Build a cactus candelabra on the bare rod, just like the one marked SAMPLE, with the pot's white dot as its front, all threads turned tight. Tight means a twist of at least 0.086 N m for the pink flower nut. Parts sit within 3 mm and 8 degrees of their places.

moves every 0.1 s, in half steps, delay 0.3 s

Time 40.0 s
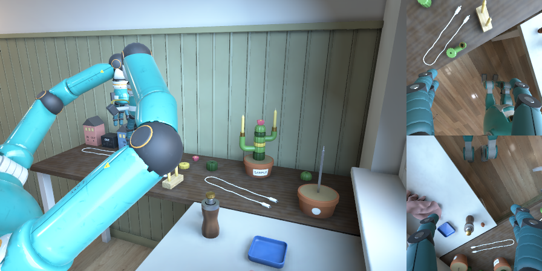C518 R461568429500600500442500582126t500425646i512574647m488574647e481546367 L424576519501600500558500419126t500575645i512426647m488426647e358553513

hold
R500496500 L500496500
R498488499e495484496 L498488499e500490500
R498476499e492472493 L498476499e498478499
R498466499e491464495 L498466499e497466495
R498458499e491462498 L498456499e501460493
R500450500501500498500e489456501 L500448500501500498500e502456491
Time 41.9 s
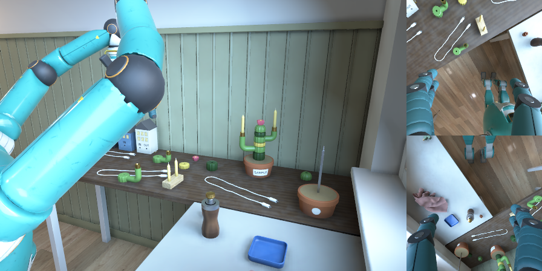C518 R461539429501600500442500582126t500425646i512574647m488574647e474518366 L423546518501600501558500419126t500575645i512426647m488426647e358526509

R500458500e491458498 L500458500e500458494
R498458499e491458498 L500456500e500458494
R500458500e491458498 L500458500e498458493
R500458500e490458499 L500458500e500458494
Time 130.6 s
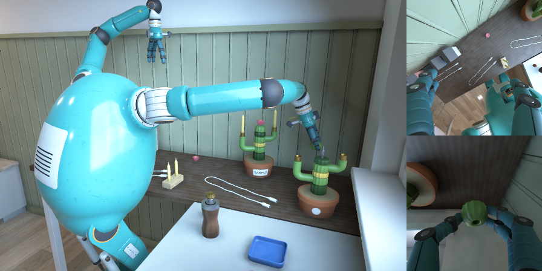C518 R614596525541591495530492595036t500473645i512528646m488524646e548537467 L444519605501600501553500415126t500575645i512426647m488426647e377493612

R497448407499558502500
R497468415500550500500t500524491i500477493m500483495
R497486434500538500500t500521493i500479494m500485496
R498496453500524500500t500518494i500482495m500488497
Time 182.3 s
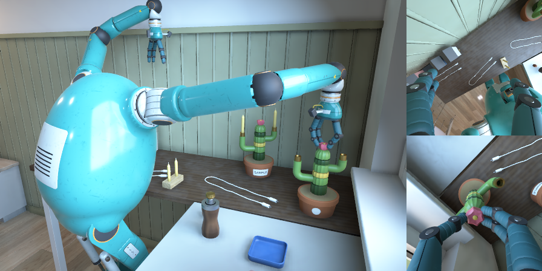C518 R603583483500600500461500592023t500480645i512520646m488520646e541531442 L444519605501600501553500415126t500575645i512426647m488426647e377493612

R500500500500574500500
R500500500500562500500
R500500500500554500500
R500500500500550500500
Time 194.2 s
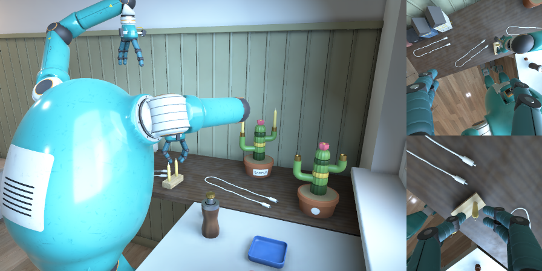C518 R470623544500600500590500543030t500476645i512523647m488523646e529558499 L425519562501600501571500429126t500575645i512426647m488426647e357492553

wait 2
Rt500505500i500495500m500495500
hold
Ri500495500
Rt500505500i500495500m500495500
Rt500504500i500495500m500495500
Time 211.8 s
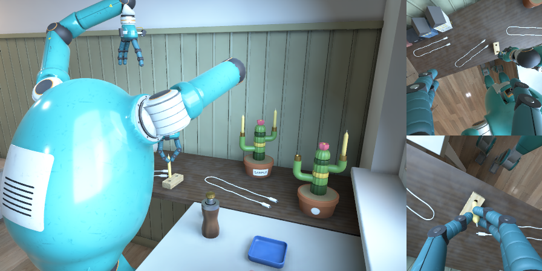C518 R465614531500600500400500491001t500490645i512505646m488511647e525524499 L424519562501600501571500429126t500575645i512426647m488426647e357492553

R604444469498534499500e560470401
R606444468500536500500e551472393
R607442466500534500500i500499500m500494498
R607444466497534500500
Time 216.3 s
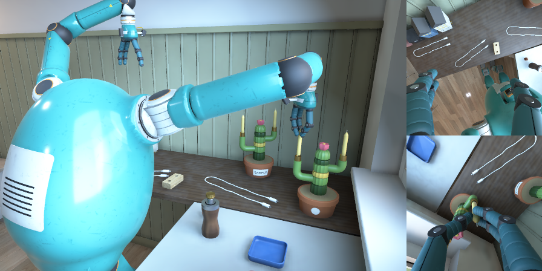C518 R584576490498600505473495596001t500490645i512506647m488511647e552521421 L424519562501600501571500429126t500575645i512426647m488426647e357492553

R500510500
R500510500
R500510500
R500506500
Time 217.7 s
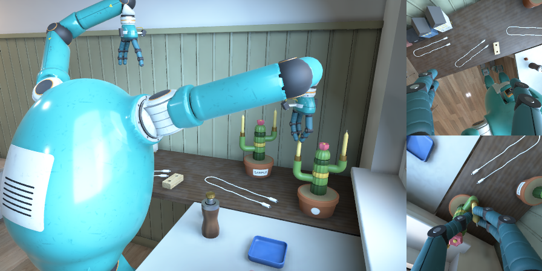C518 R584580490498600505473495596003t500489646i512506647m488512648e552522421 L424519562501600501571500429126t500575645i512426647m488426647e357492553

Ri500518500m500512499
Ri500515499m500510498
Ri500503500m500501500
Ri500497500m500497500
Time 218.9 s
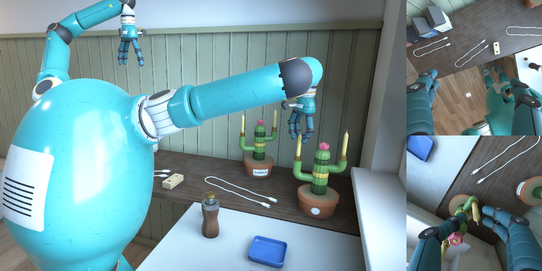C518 R584580490498600505473495596028t500477645i512522646m488522647e552522421 L424519562501600501571500429126t500575645i512426647m488426647e357492553

R472434513t500496500i500504500m500504500
R460446518497500500500t500496500i500504500m500504500
R453460523t500496500i500504500m500504500
R448474526497500500500t500496500i500505500m500505500
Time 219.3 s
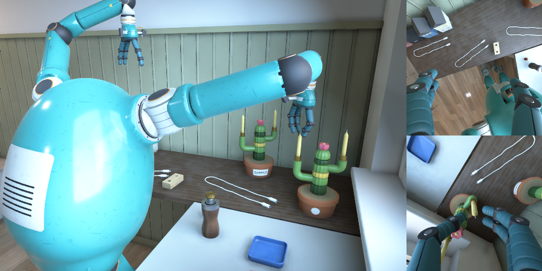C518 R583572491498600505472495596030t500476646i512523646m488523647e551520422 L425519562501600501571500429126t500575645i512426647m488426647e357492553

R442484526t500496500
R442492526t500495500i500505500m500505500
R442496526498500499500
R441498528497500500500t500494500i500506500m500506500
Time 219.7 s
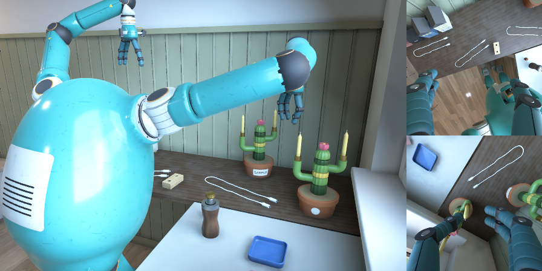C518 R574563495499600503472496596039t500471646i512527646m488527647e551518424 L425519562500600501571500429126t500575645i512426647m488426647e357492553

R438500528t500496500i500504500m500504500e497486521
R439502527t500494500i500507500m500507500e496484523
R441500528498500499500t500497500i500504500m500504500
R442500526t500494500i500506500m500506500
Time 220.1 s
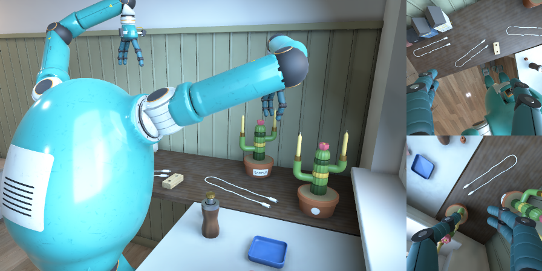C518 R561562501499600502472498596049t500466646i512532646m488532647e551516428 L425519562501600501571500429126t500575645i512426647m488426647e357492553

R445500526499500502500t500496500
R455502521499500502500t500495500i500505500m500505500
R468500515
R483500507
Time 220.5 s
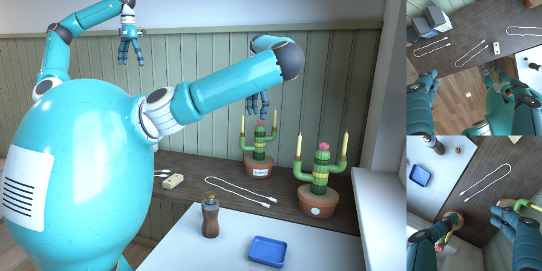C518 R548562507500600501473499596060t500461646i512538646m488538647e550513433 L424519562501600501571500429126t500575645i512426647m488426647e357492553

hold
hold
hold
hold
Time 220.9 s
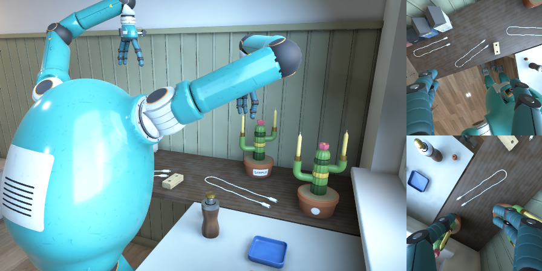C518 R541562510500600500473500596069t500457646i512542646m488542647e550512437 L424519562501600501571500429126t500575645i512426647m488426647e357492553

hold
hold
hold
hold
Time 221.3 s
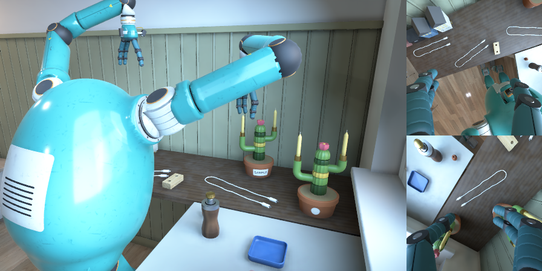C518 R541562510500600500473500596069t500456646i512543646m488543647e550512437 L425519562501600501571500429126t500575645i512426647m488426647e357492553

hold
hold
hold
hold
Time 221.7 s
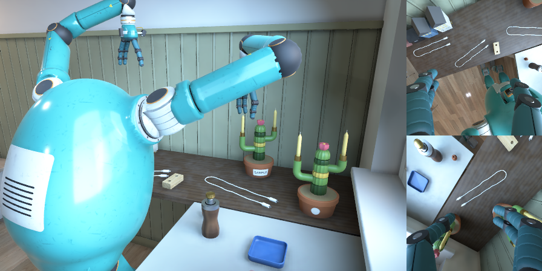C518 R541562510500600500473500596069t500456646i512543646m488543647e550512437 L424519562501600501571500429126t500575645i512426647m488426647e357492553

done
